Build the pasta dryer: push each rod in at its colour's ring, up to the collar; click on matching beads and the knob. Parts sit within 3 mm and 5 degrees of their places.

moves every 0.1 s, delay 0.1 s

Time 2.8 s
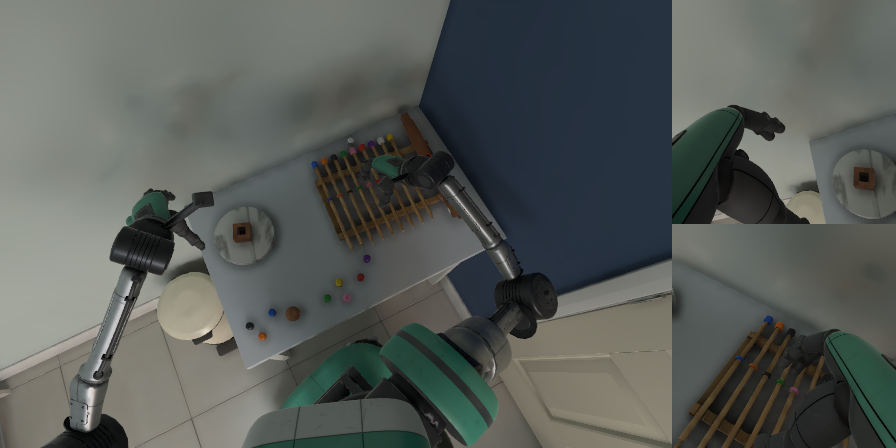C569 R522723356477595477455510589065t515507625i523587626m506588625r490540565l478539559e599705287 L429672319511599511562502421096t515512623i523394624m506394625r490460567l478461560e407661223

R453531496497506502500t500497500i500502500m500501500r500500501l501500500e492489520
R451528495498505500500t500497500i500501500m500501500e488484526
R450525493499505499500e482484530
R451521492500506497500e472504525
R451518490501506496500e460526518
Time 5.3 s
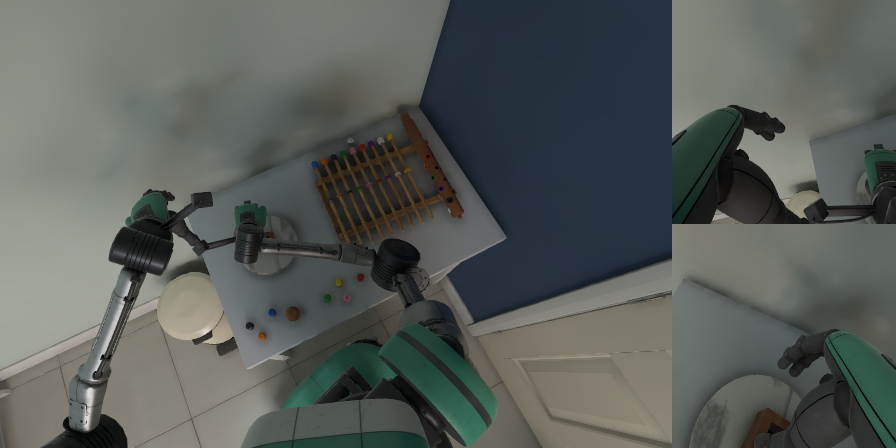C569 R446740338494600500483499598068t515505625i523588626m506588625r490540566l479539559e534716308 L429672319511599511562501421096t515512623i523394624m506394625r490460567l478461560e407661223

R515506493499504495500
R505513497
hold
hold
hold
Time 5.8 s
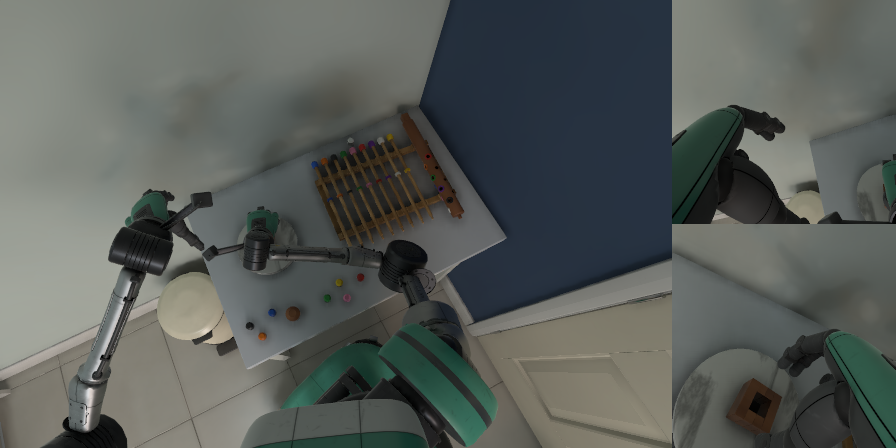C569 R452742335500600499487501599068t515505625i523588626m506588625r490540566l479539559e538718308 L429672319511599511562501421096t515512623i523394624m506394625r490460567l478461560e407661223

hold
hold
R500515500
R500529501500501500500
R500529500
R500520500
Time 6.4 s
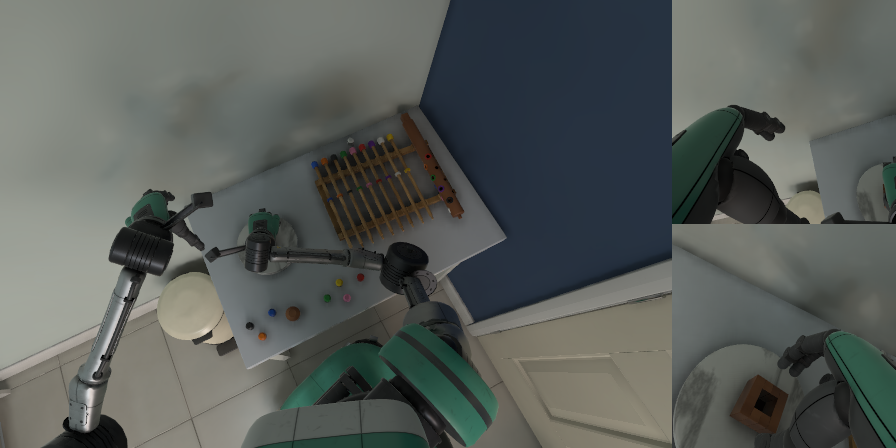C569 R452748336500600499488501599068t515505625i523588626m506588625r490540566l479539559e539719306 L429672319511599511562501421096t515512623i523394624m506394625r490460567l478461560e407661223

R500515499
R500513499e502501500
R500508500
R500503500
R500500500
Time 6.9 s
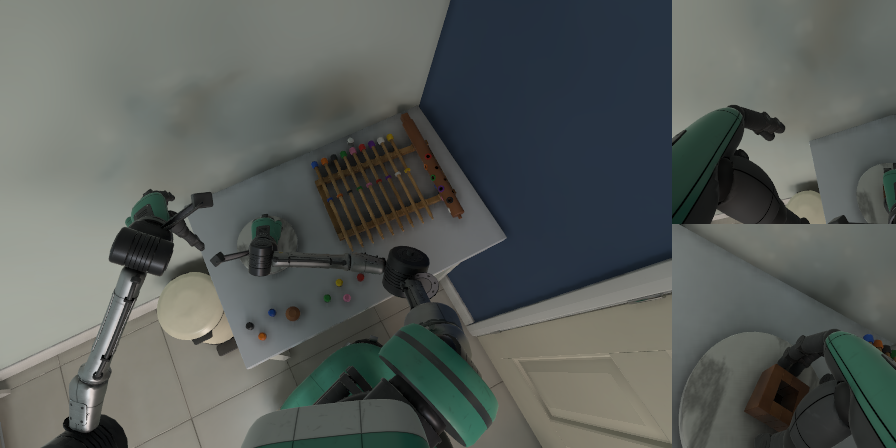C569 R452756336500600499488501599068t515505625i523588626m506588625r490540566l479539559e540721305 L429672319511599511562501421096t515512623i523394624m506394625r490460567l478461560e407661223

hold
Rt500502500i500498500m500497500
Rt500504500i500496500m500495500
Rm500495500
Rt500504500i500496500m500495500
Rt500503500i500496500m500495500
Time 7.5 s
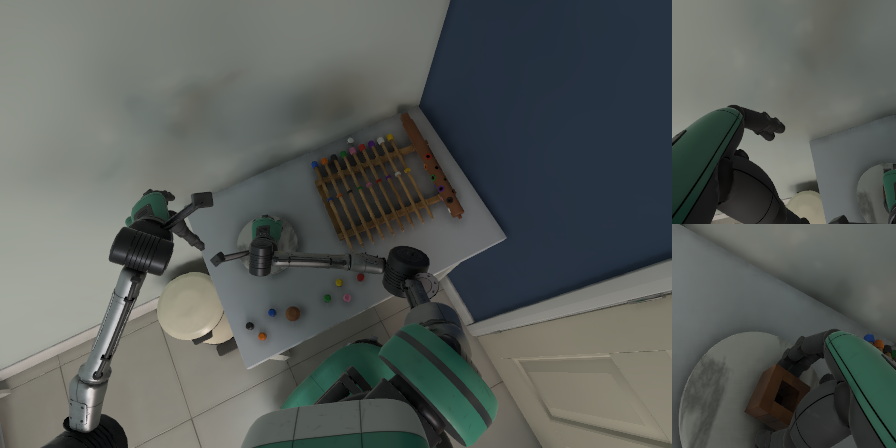C569 R452756336500600499488501599060t515509625i523584626m506584625r490540566l479539559e540721305 L429672319511599511562501421096t515512623i523394624m506394625r490460567l478461560e407661223

Rt500503500i500496500m500495500
Rt500503500i500495500m500495500
Rt500504500i500495500m500495500
Rt500504500i500495500m500495500
Rt500504500i500494500m500499500
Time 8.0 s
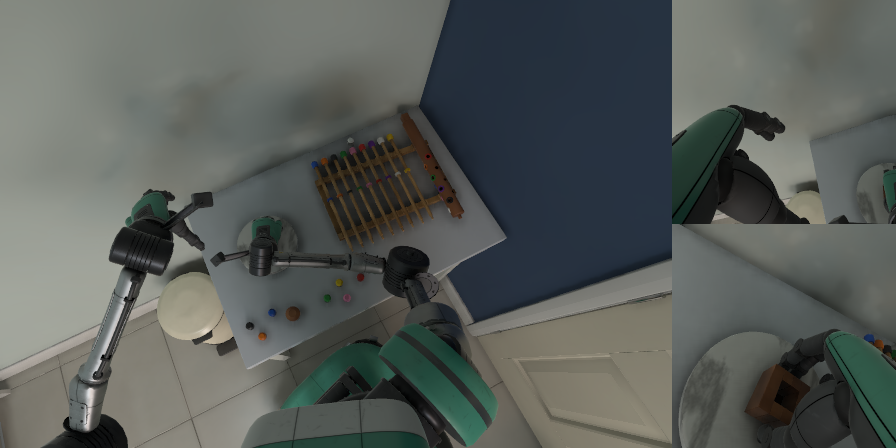C569 R452756336500600499488501599048t515514625i523577626m506576626r490540566l479539559e540721305 L429672319511599511562501421096t515512623i523394624m506394625r490460567l478461560e407661223

Rt500504500i500494500
Rt500505500i500500499
Rt500509499i500494499m500494499r500500499
Rt502526494i499485497m500486496r500500497l500500498
Rt504541485i498476494m500478492
Rt504544483i497475493m499477491r500500497l501500497
Rt505545482i497474492m499476491r500500497
Ri497473492l501500498
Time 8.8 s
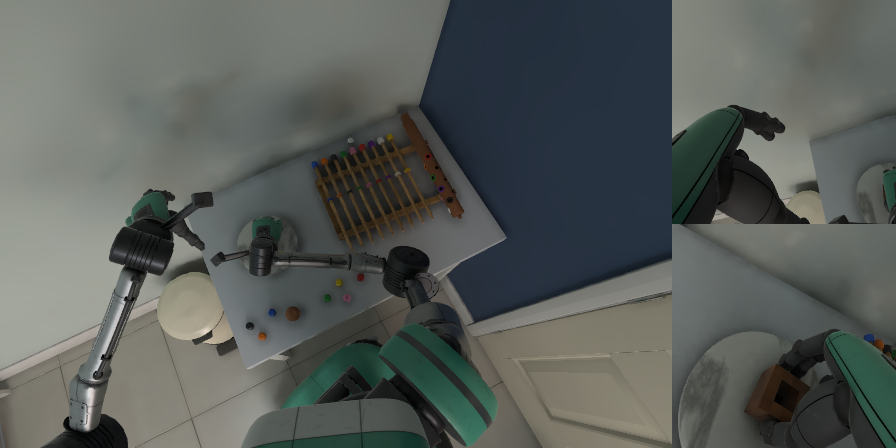C569 R452756336500600499488501599040t515519624i524574625m506574625r490540563l479539557e540721305 L429672319511599511562501421096t515512623i523394624m506394625r490460567l478461560e407661223

Rr500500497l500500498
Rl500500498
Rr500500497l500500498
hold
Rt505545481r499501498l500501498
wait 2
Rr500501499l500501499
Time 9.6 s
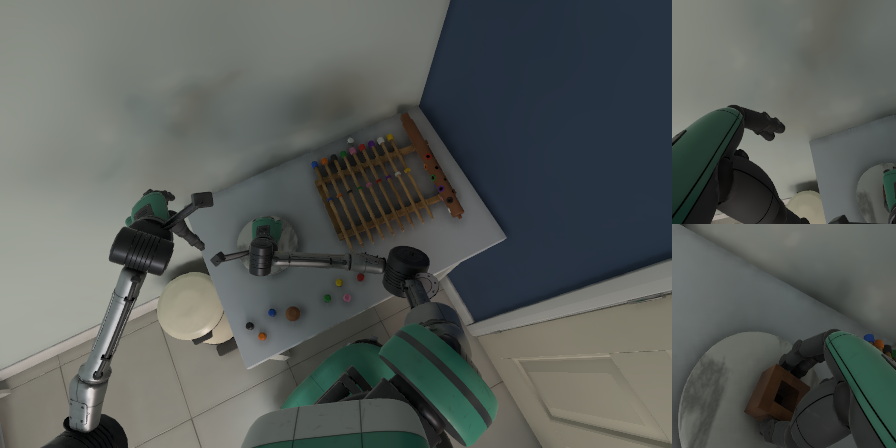C569 R452756336500600499488501599040t515519624i524574625m506574625r490541557l478541551e540721305 L429672319511599511562501421096t515512623i523394624m506394625r490460567l478461560e407661223

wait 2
Rr500502499l500501500
R500497500
R500494500
R500487500
R500480499501500500500
R500480500
R500483500
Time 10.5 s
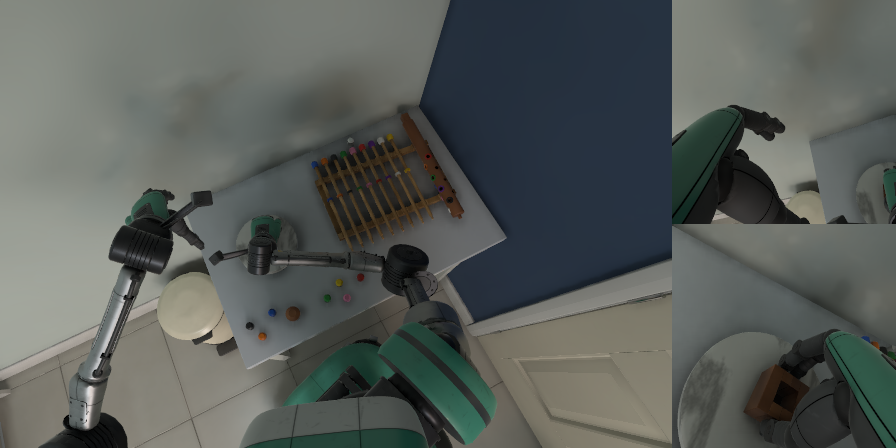C569 R452753336501600499488501599040t516519625i524574626m507574626r490543556l478542551e540720306 L429672319511599511562501421096t515512623i523394624m506394625r490460567l478461560e407661223

hold
hold
R499492498500492500500
R498488496499484500500
R497486496499481500500
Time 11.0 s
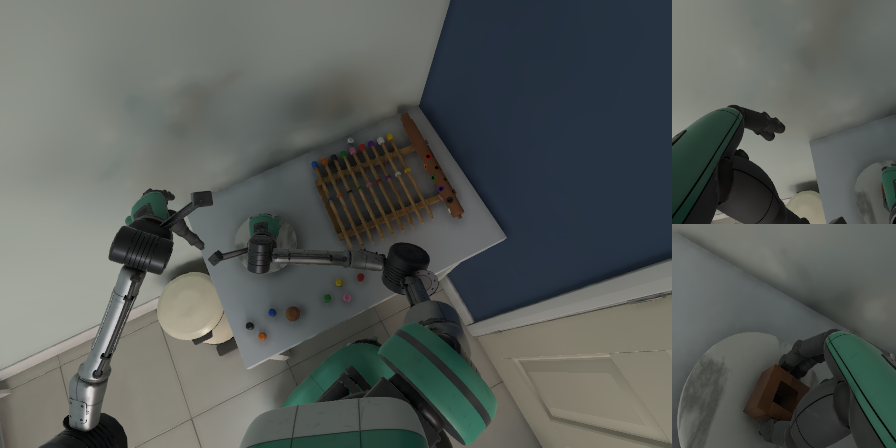C569 R452750336501600499481501598040t516519625i524574626m507574626r490543556l478542551e540719306 L429672319511599511562501421096t515512623i523394624m506394625r490460567l478461560e407661223

R496487495499480500500
R495489495499480500500
R494490495499480500500
R493490495500481500500
R492490494500481500500e505492506
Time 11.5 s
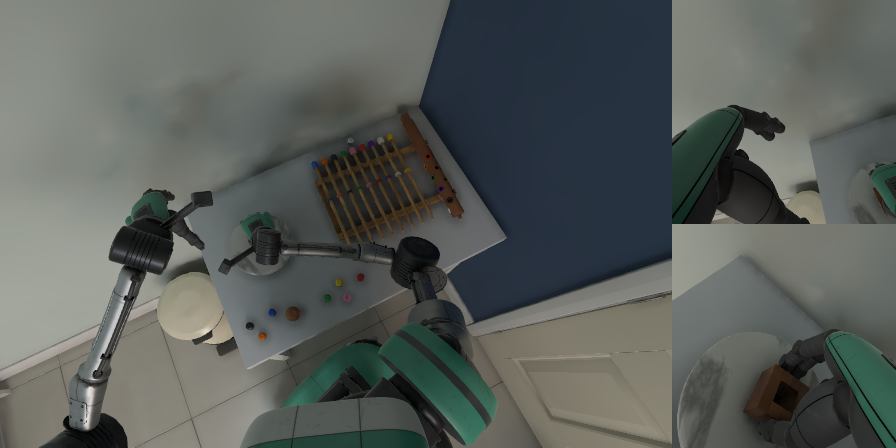C569 R449747333503600498447503585040t516519625i524574626m507574626r490543556l478542551e545717309 L429672319511599511562501421096t515512623i523394624m506394625r490460567l478461560e407661223

R492492493499481501500e504492505
R491493492499480501500e503494504
R491494491499480501500e501496503
R491494491500481501500e500496503
R491495491500481501500e499496503
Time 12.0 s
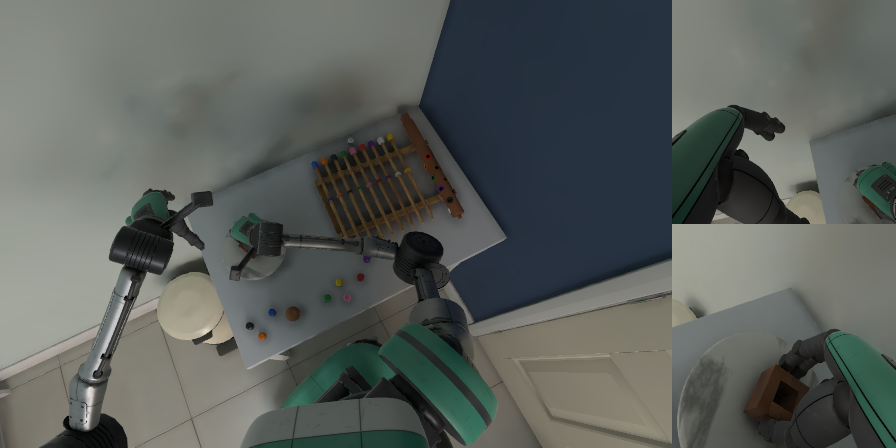C569 R444746330503600497420504560040t516519625i524574626m507574626r490543556l478542551e546714311 L429672319511599511562501421096t515512623i523394624m506394625r490460567l478461560e407661223

R491495489500481501500e498497503
R491496486500481501500e497498502
R491497485500481502500e497498501
R491499483500480502500e497499500
R492501482501481502500e497500500
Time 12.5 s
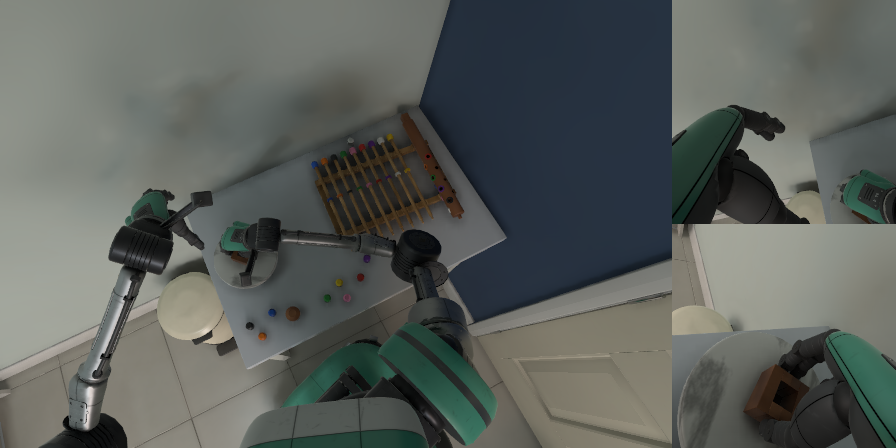C569 R439747324502600498404503528040t516519625i524574626m507574626r490543556l478542551e545713312 L429672319511599511562501421096t515512623i523394624m506394625r490460567l478461560e407661223

R494505483501485502500e498502499
R496508487501489502500e499503498
R498505492500494501500e500503498
Re500501499
hold
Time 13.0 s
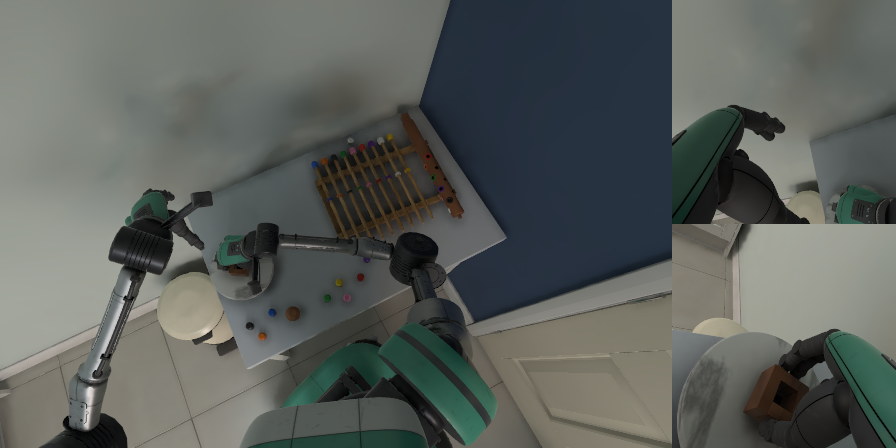C569 R436752318500600500400500507040t516519625i524574626m507574626r490543556l478542551e544714311 L429672319511599511562501421096t515512623i523394624m506394625r490460567l478461560e407661223

R501495499
hold
hold
R501494498
R501493498
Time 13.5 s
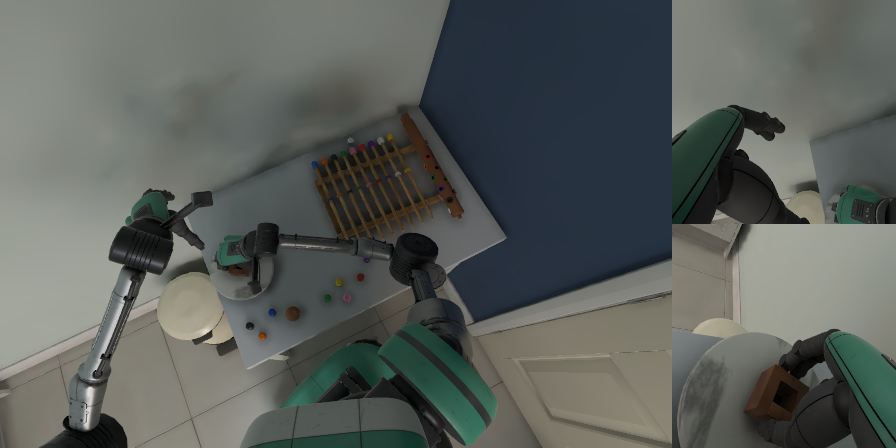C569 R436752318500600499400500508040t516519625i524574626m507574626r490543556l478542551e544714310 L429672319511599511562501421096t515512623i523394624m506394625r490460567l478461560e407661223

hold
hold
hold
R501499499501500500500
R501504498501500499500
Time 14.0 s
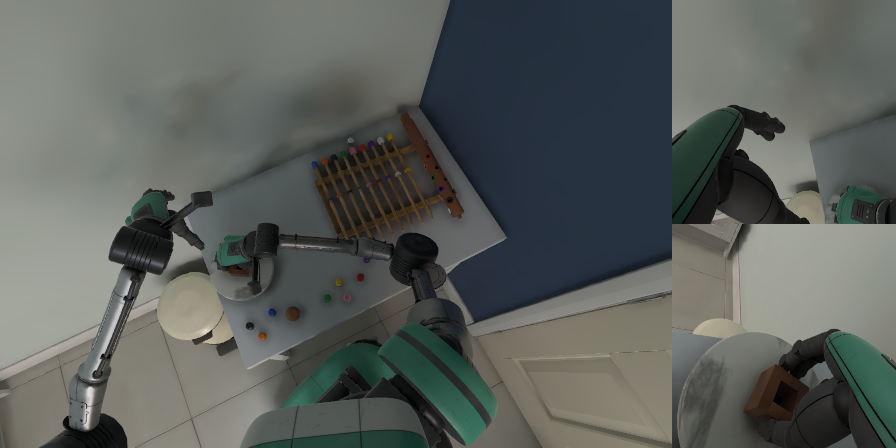C569 R436752317500600500400500508040t516519625i524574626m507574626r490543556l478542551e544714311 L429672319511599511562501421096t515512623i523394624m506394625r490460567l478461560e407661223

R501504498
R500500499
R501497500
R501497499
R501496499
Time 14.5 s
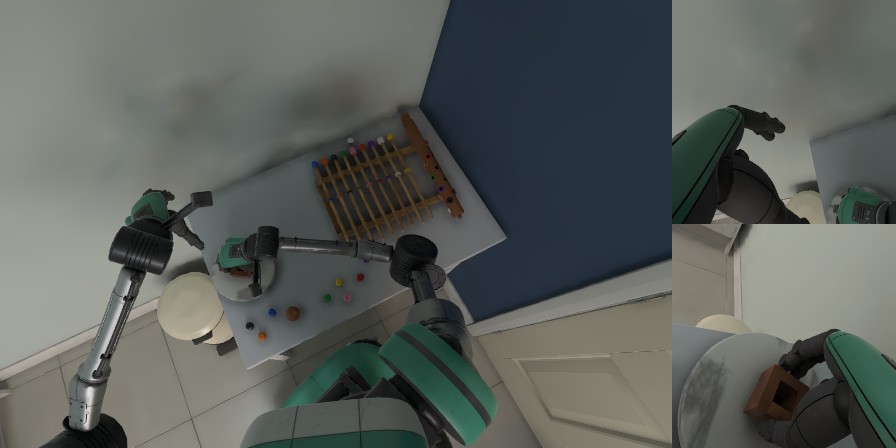C569 R437756317501600500400501508040t516519625i524574626m507574626r490543556l478542551e544715310 L429672319511599511562501421096t515512623i523394624m506394625r490460567l478461560e407661223

hold
hold
hold
hold
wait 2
R500493499
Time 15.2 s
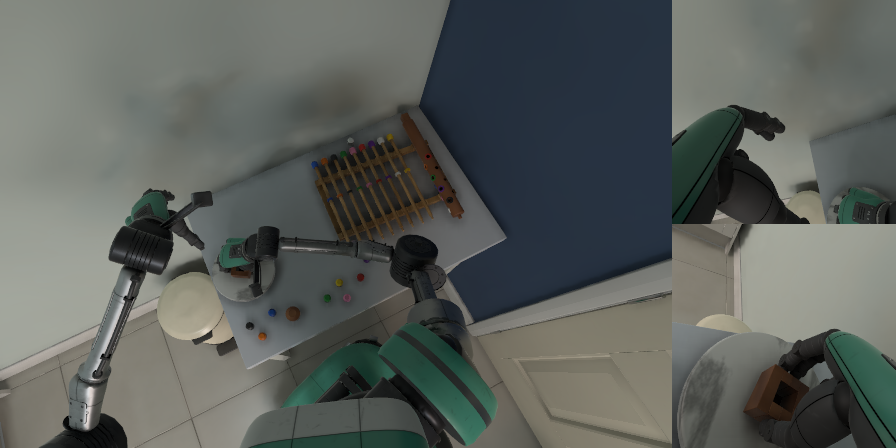C569 R437756317501600500400501508040t516519625i524574626m507574626r490543556l478542551e544715310 L429672319511599511562501421096t515512623i523394624m506394625r490460567l478461560e407661223

hold
hold
hold
R501499499t503535489i498480495m499482494
Rt501513498i499493499m500494498
Rt500499500i500501500m500501500
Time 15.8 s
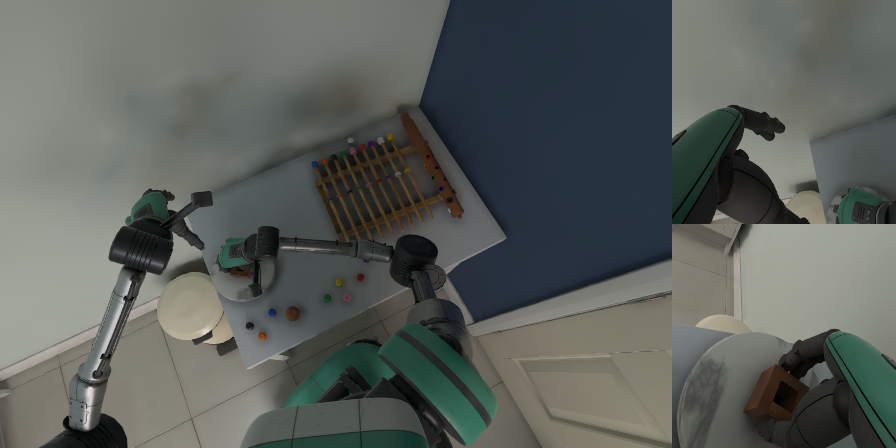C569 R437756317501600500400501508040t516519625i524574626m507574626r490543556l478542551e544716310 L429672319511599511562501421096t515512623i523394624m506394625r490460567l478461560e407661223

Rt500499500i500501500
Rt500499500i500502500m500501500
Rt500499500i500502500m500502500
R501501500t500495499i500505499m500505499r500499501l500499501
Rt500491499i500509499m500510499r500499502l500500503
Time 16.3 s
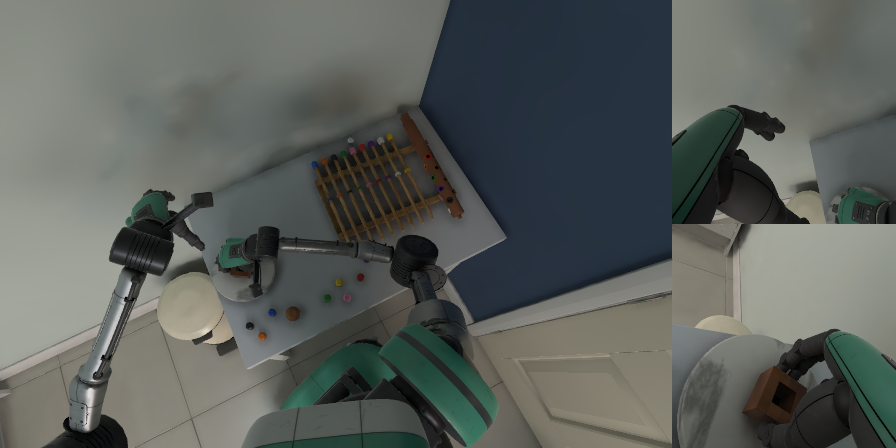C569 R437755317501600500400501508047t516515625i524577626m507577626r490543556l478542551e544715310 L429672319511599511562501421096t515512623i523394624m506394625r490460567l478461560e407661223

Rt500489500i500513500m500513500r500498506l501498505
Rt499493500i499508500m500508500r500499504l500499503
Ri499502500m500502500r500497504l501498504
Rt499500500r500498503
Rt500501500i500499500r500499503l501499503
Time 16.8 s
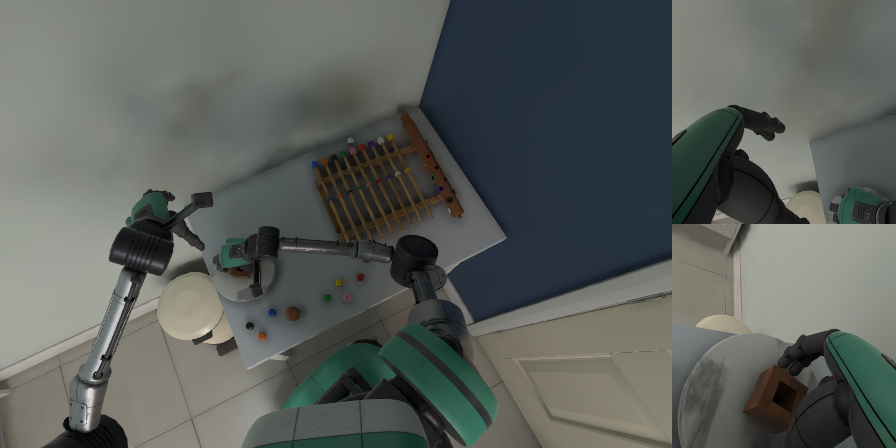C569 R437756317501600500400501508070t515505624i524589625m507589625r490541561l478540556e544715310 L429672319511599511562501421096t515512623i523394624m506394625r490460567l478461560e407661223

hold
Rr500500502
Rr500501502l500500501
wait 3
R500500500
hold
hold
R500500500
hold
hold
R500487500t500505500i500495500m500495500
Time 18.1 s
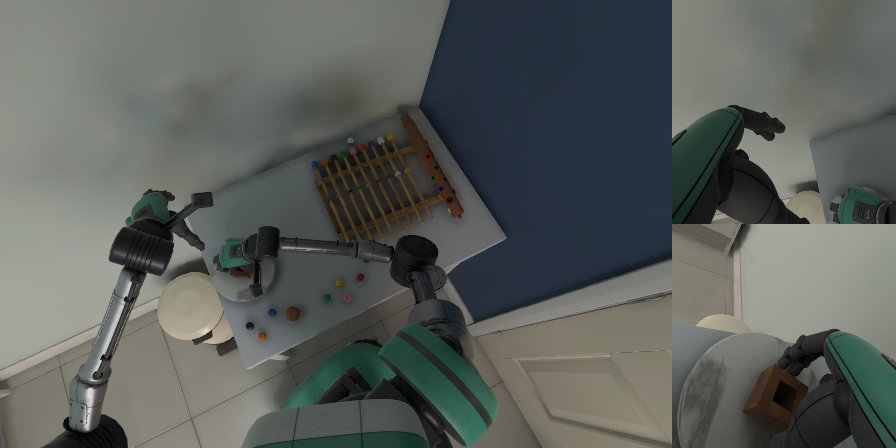C569 R437756317501600500400501508068t515505624i524588625m507588625r490540566l479539560e544715310 L429672319511599511562501421096t515512623i523394624m506394625r490460567l478461560e407661223

R500474501
R501465507t500505500i500495500m500495500
R502466510t500504500
R501477508t501517498i500492499m499492498r500500498l500501498
R500491503t500502500i500499500m500498500r499500500l500501500
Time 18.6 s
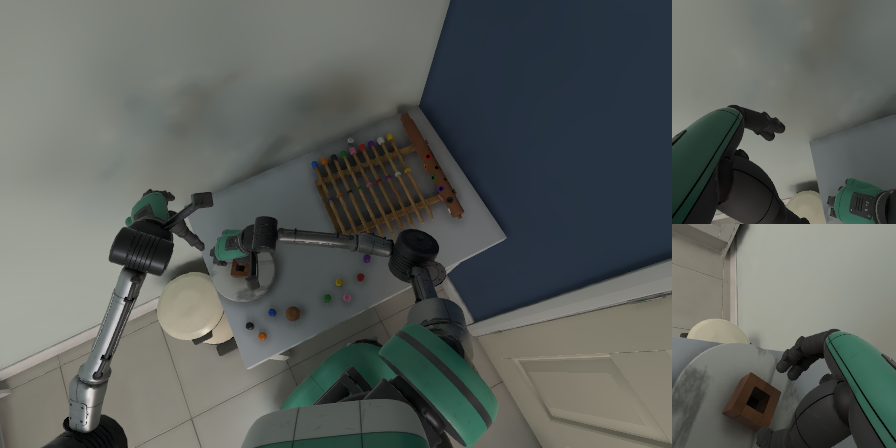C569 R437744320501600500400501508057t515511624i524583625m507583625r490540566l479539560e543712312 L429672319511599511562501421096t515512623i523394624m506394625r490460567l478461560e407661223

Rt500497500m500501500
Rr500500501l500500501
B500499499
B500493490
B500482474
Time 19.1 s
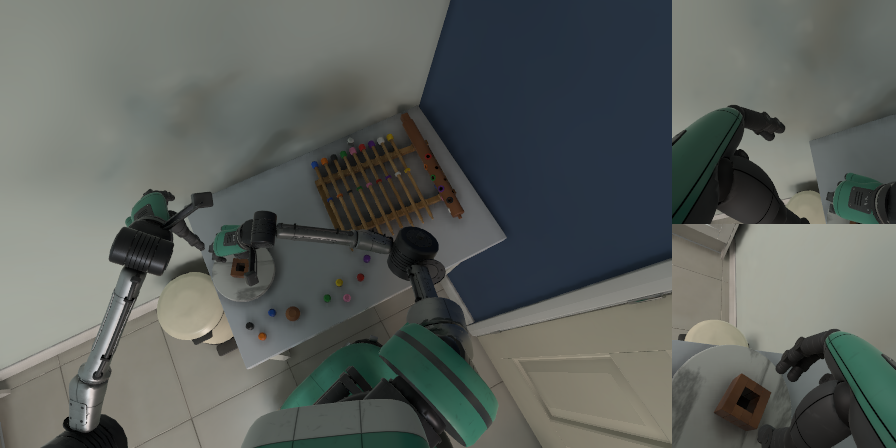C569 R437741320501600500400501508054t515513624i524581625m506581625r490540566l478540560e543711313 L429672319511599511562501421096t515512623i523394624m506394625r490460567l478461560e408661223

B500469457
B500459444
B500454437
B500454436
B499459442
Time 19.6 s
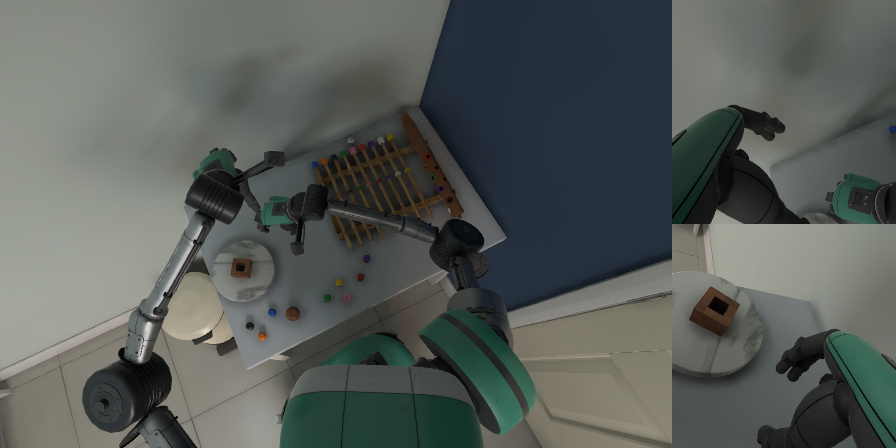C569 R469742342501600500403501524054t515512624i524581625m506582625r490540566l478539560e572711318 L461672342513599509548501412096t515512623i523394624m506394625r490460567l478461560e424661250

B499468455
B500480471
R497499497501500499500
hold
hold
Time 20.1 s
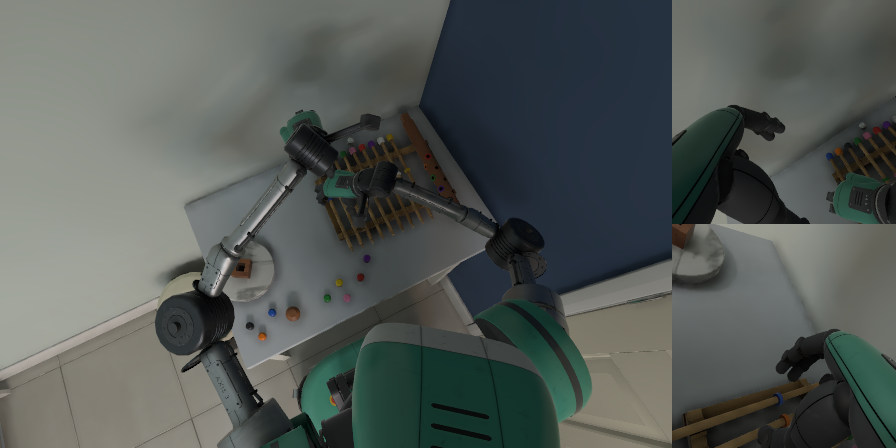C569 R501741356501600500407500537054t515512624i524581625m506582625r490540566l478539560e599711317 L494672357513599507535501406096t515512623i523394624m506394625r490460567l478461560e443661272

hold
hold
hold
hold
hold
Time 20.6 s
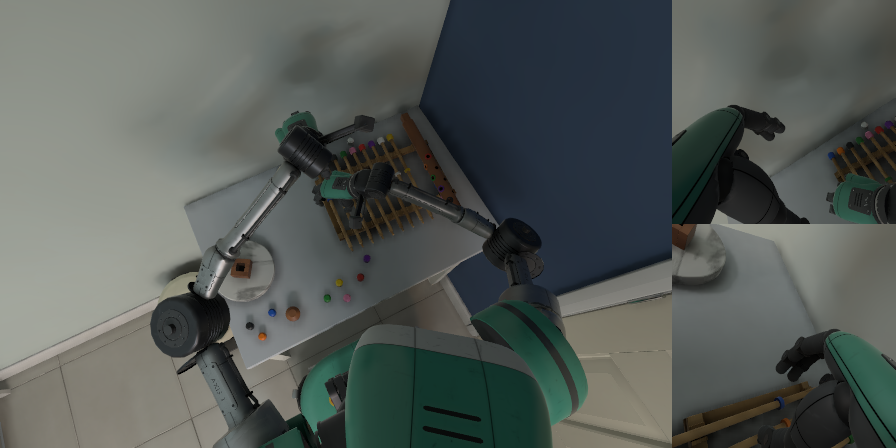C569 R500742356501600500407501537054t515512624i524581625m506582625r490540566l478539560e598711318 L492672357514599507536501407096t515512623i523394624m506394625r490460567l478461560e442661272

hold
hold
R520499511499496497500
R540498522498493494500
R549497528498490493500
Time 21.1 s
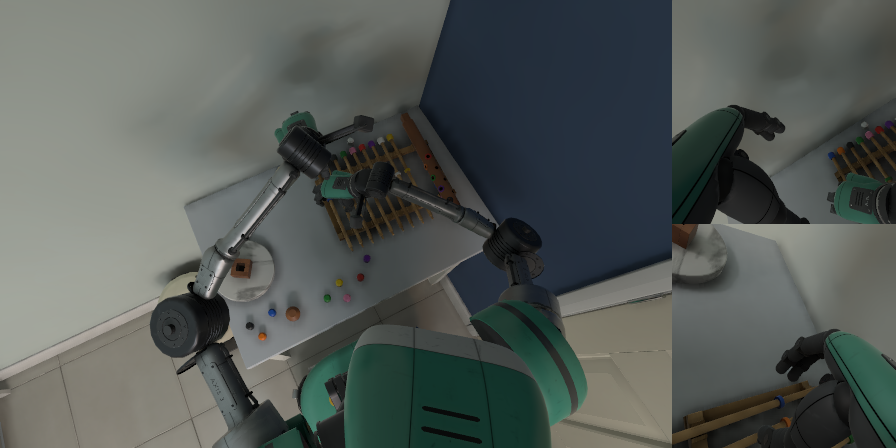C569 R502742357503600500406503535054t515512624i524581625m506582625r490540566l478539560e600710318 L491672357514599507536501407096t515512623i523394624m506394625r490460567l478461560e442661271

R549498527498488493500
R548497527499486493500
R548497527499484493500
R547498527500482493500
R547498527501481492500
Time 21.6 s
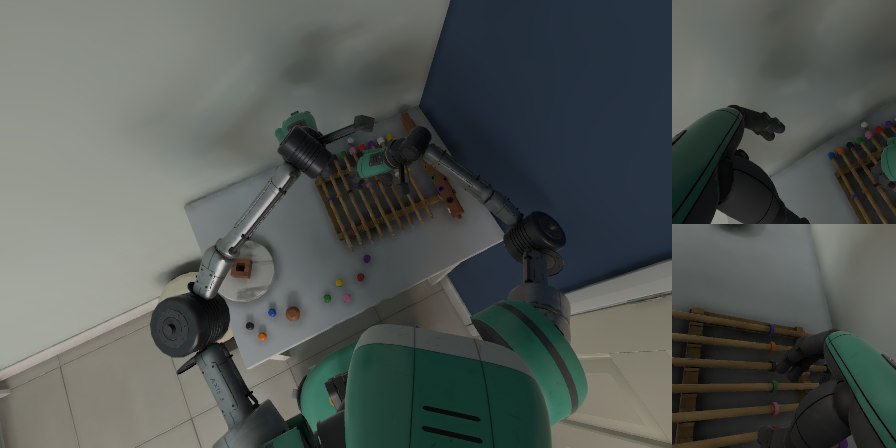C569 R529740371516599499402516512054t515512624i524581625m506582625r490540566l478539560e608703319 L491672357514599507536501407096t515512623i523394624m506394625r490460567l478461560e442661271

R547498527502480490500
R547497527502480489500
R546497527501479488500
R544499526501481488500
R533507519501487490500
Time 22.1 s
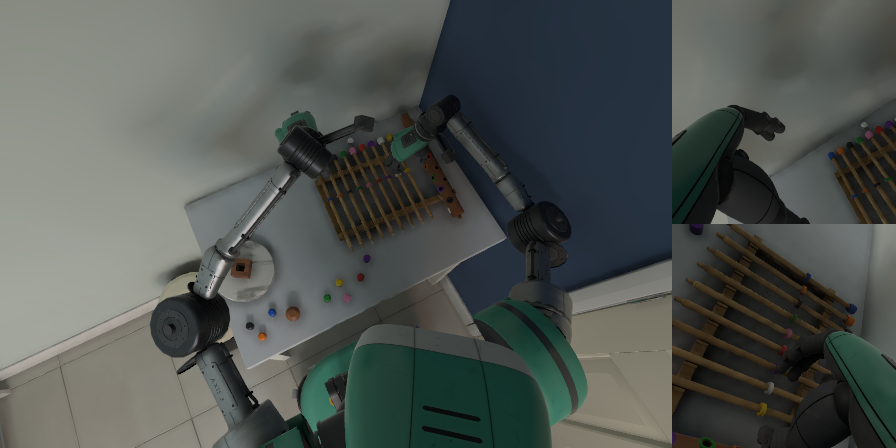C569 R554739386530595509408532477054t515512624i524581625m506582625r490540566l478539560e607696323 L492672357514599507536502407096t515512623i523394624m506394625r490460567l478461560e442661272

R521513511501493494500
R510510505
R503504502501499499500
R500500500
hold
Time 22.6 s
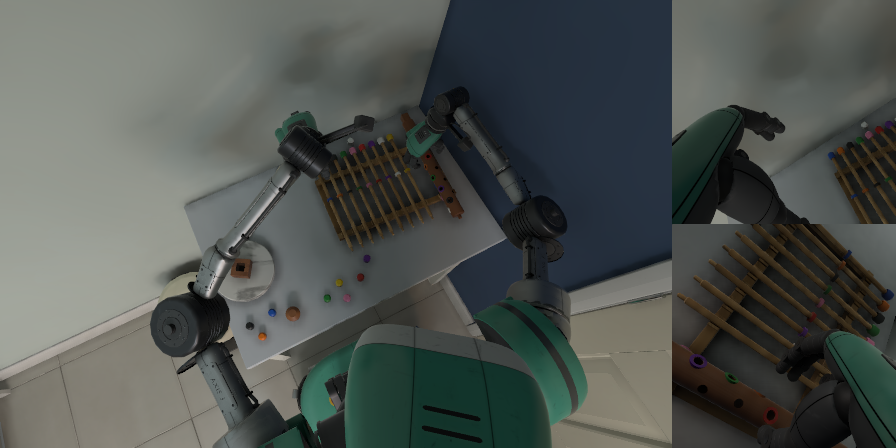C569 R565742392537592514415540466054t515512624i524581625m506582625r490540566l478539560e605694324 L492672357514599507536501407096t515512623i523394624m506394625r490460567l478461560e442661272

R501502500
R505515502
R510527503
R511527503
R508519503
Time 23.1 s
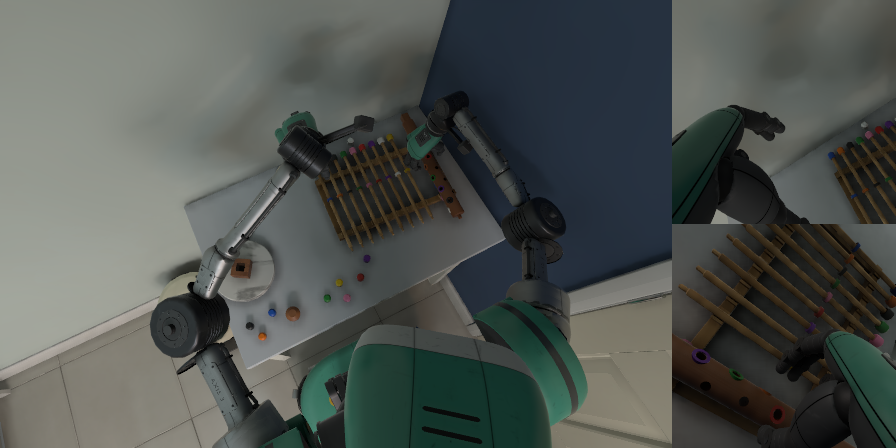C569 R567748393538592514415540466054t515512624i524581625m506582625r490540566l478539560e604696324 L491672357514599507536501407096t515512623i523394624m506394625r490460567l478461560e442661271

R506515503
R505514502
R504508501
hold
R500499500
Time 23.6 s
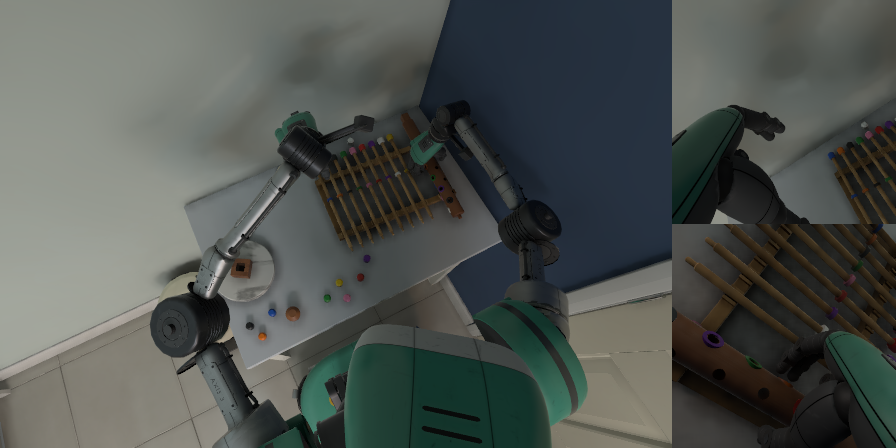C569 R570757394538592514415540466054t515512624i524581625m506582625r490540566l478539560e603698323 L491672357514599507536501407096t515512623i523394624m506394625r490460567l478461560e442661271

hold
Rt500504500i500497500m500498500
Rt500509500i500492500m500492500
Rt500513500i500488500m500488500
Rt500511500i500488500m500488500
Rt500503500i500498500m500499500
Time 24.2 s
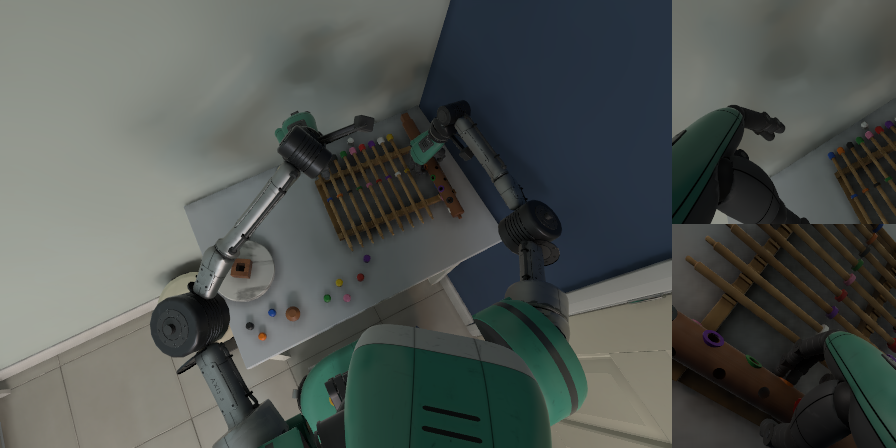C569 R570757394538592514415540466039t515520624i524574625m506574625r490540566l478539560e604698323 L492672357514599507536501407096t515512623i523394624m506394625r490460567l478461560e442661271

Rt501516496i499492498m500493497r500500498l501500498
Rt503533488i498484495m499486494r500500497
Rt505541481i498479493m499480492r500500497l501500497
Rr500500497
Rt505541481i497476492m499478491r500500497l501500498
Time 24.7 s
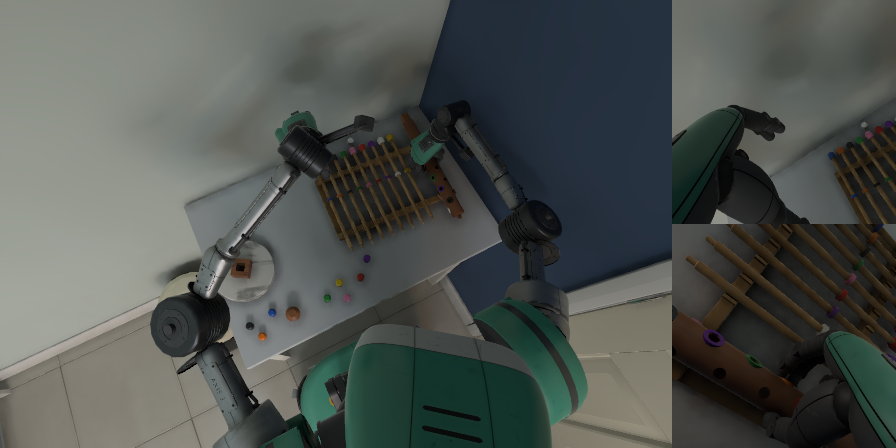C569 R570757394538592514415540466029t515526624i524570625m506570624r490540563l479540557e604698323 L492672357514599507536501407096t515512623i523394624m506394625r490460567l478461560e442661272

Rr500500497l500500498
Rr500500497l500500498
Rt504538483i498479493m499481493l500500498
Rt504535485i498481494m500483494r500501497l500501498
Rt504533487i499482495m500484494l500501498
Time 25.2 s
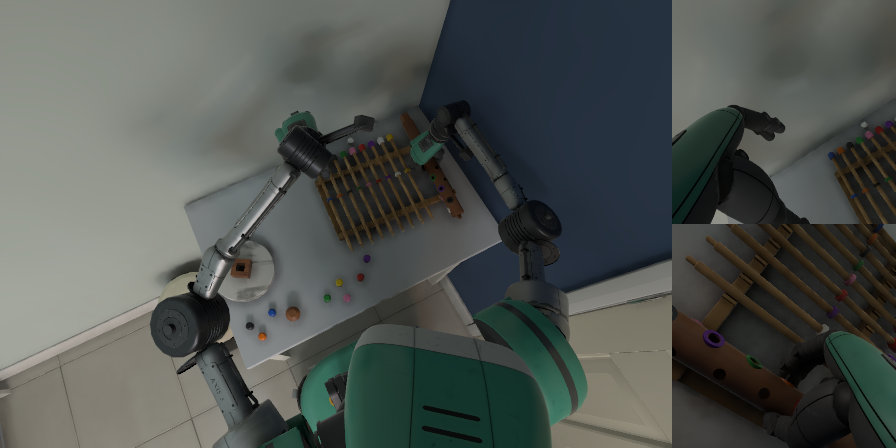C569 R570757394538592514415540466029t515526624i523569625m506570624r490540559l479540554e604698323 L492672357514599507536501407096t515512623i523394624m506394625r490460567l478461560e442661271

Rt503531489i499483496m500485495l500501498
Rt503529489i499484495r499501499
Rt502528490i498485495m499486495l500501499
Rt502526492i498486496m499487496r500501499
Rt502527491i498485496r500502499
Rt503530490i498484496m499485495
R500495500t503531489
R500490500t503534486i498482494m499483493
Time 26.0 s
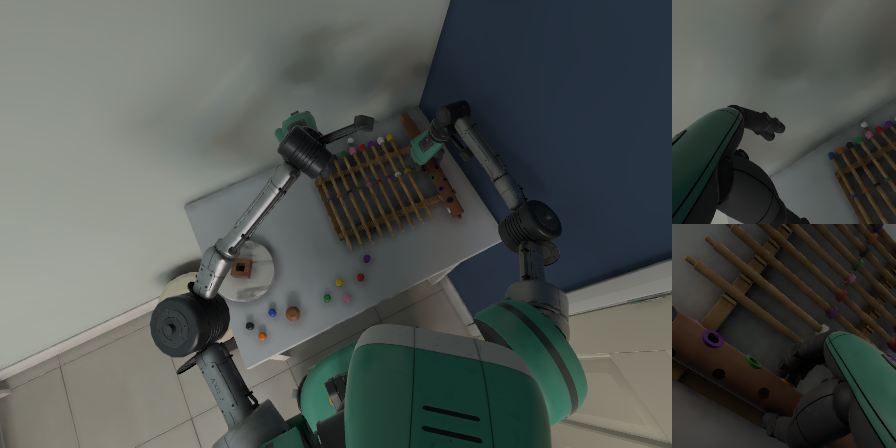C569 R570757394537592514415540466029t515525624i524569625m506570625r490543556l478542551e604698323 L491672357514599507536501407096t515512623i523394624m506394625r490460567l478461560e442661271

R500483500
R500479499
R500477499t504535486
R500479500e503490502
R500486500e502492502
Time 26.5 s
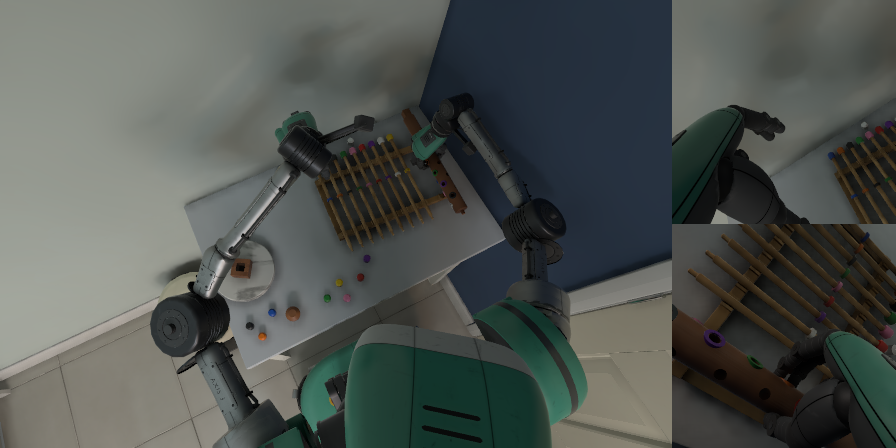C569 R570749394538592514415540466029t515525624i524569625m506570625r490543556l478542551e605696323 L492672357514599507536501407096t515512623i523394624m506394625r490460567l478461560e442661272

hold
Rt504533487i498483495m500484494
hold
R497498499500500501500t504531488m500485494 L499497496
R481490495501503506500 L493487481503503499500
